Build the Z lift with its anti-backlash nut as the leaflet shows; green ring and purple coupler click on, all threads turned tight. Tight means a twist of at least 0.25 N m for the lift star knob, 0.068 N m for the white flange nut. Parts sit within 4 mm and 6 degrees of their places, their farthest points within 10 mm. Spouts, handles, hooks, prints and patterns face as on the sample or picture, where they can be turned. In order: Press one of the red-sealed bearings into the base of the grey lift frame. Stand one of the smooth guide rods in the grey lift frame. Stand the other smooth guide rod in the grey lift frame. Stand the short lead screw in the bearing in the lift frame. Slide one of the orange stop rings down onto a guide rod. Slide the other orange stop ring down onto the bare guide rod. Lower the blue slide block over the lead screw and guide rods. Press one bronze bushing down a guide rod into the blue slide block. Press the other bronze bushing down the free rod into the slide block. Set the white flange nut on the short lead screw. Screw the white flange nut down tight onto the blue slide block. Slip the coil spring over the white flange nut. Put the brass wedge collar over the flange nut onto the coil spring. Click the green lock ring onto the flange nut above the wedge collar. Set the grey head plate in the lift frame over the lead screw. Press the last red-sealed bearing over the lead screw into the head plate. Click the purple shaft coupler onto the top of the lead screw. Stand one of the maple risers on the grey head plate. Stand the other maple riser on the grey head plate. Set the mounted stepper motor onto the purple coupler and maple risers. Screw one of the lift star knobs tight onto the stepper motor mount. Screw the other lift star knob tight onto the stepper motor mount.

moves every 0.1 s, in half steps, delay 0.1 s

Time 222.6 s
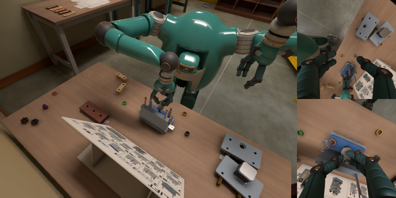C549 R526639363500600500599500483006t500486645i512507646m488511645e463575403 L601588356500600501487501401050t500534646i512467647m488467646e671554360

hold
R500504500t500510496i500494497m500491496
R500502500t500503499i500498499m500497499
Rt500499500i500501500m500501500
R502502499500492500500t500498500i500502500m500502500
R502502499500454500500t500497500i500503500m500503500
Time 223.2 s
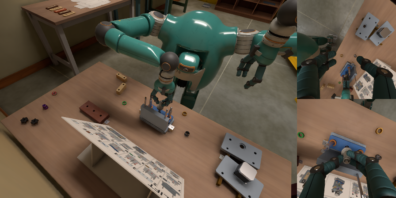C549 R526639363499600501598501483008t500485645i512508646m488512646e463575402 L601589356500600501487501401050t500534646i512467647m488467646e671554360

R500502500500414500500t500496500i500504500m500504500
R500500500502396499500t500494500i500511501m500507501e500502500
R501500497502392499500t500496500m500505501
R501498497502392499500t500499500i500506500
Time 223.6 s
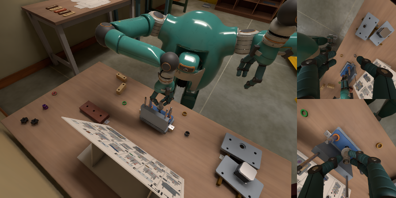C549 R526639363499600501589500545021t500479645i512516646m488518646e463576402 L601588356500600500487501401050t500534646i512467647m488467646e671554360

R500500500502390499500i500502500
R500500500500392500500
R502500499500392500500
R502498499502392499500e502498499
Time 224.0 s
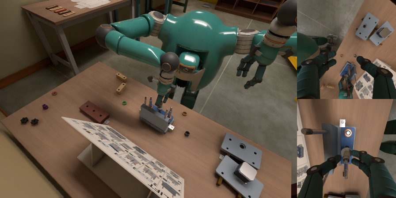C549 R526639363499600500537500593023t500479645i512519647m488519646e463578402 L601588356500600501487501401050t500534646i512467647m488467646e671554360

R500498500502392499500
R500498500500392500500
R501500502500390500500
R501500502502390499500
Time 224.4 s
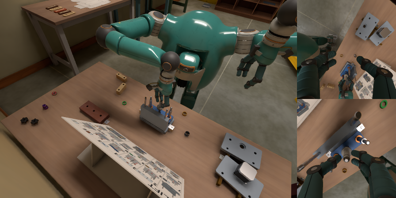C549 R527638363499600500448500586023t500479645i512519647m488519646e463578402 L601588356500600501487501401050t500534646i512467647m488467646e671554360

R501500502502392499500
R502500499500392500500e500500500
R500500500500392500500
R500498500500392500500
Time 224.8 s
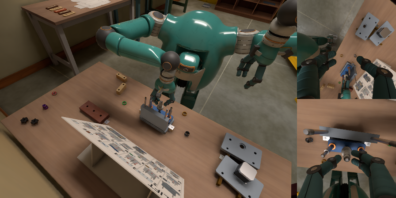C549 R527638363499600500405499530023t500479645i512519647m488519646e463579402 L601588356500600501487501401050t500534646i512467647m488467646e671554360

R501498502502392499500
R499500503502392499500
R498500501502392499500
R498500501500392500500e498498501
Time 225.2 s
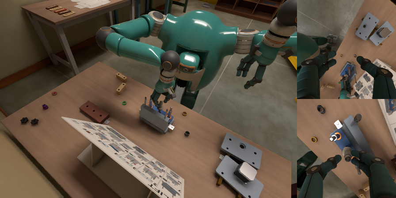C549 R527638364500600500413500451023t500479645i512519647m488519646e463580402 L601588356500600501487501401050t500534646i512467647m488467646e671554360

R498500501500392500500
R498498501500390500500
R498498501502392499500
R498500501503392501500
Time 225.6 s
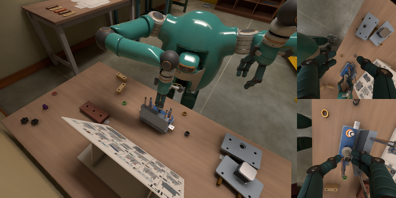C549 R526637364500600499487499401023t500479645i512519647m488519646e462581402 L601588356500600501487501401050t500534646i512467647m488467646e671554360

R499500498500392500500
R499498498500390500500
R499498498502398499500e500496500
R500500500502436499500
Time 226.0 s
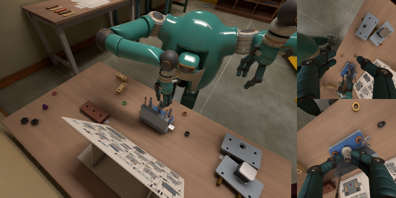C549 R526637364500600500563500422023t500479645i512519647m488519646e462582402 L601588356500600501487501401050t500534646i512467647m488467646e671554360

hold
hold
Rt500504500i500496500m500496500
Rt500505500i500495500m500495500
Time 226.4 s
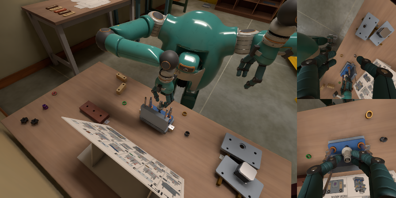C549 R526637364500600500576500435023t500479645i512519647m488519646e462582402 L601588356500600501487501401050t500534646i512467647m488467646e671554360

Rt500505500i500495500m500495500
Rt500505500i500495500m500495500
Rt500505500i500495500m500495500
Rt500505500
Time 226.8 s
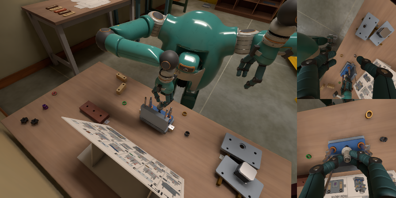C549 R526637364500600500576500435012t500485646i512513647m488514647e462582402 L601588356500600501487501401050t500534646i512467647m488467646e671554360

Rt500503498i500498498m500497498
Rt500507497i500496498m500494497
Rt500509495i500494497m500492496
hold
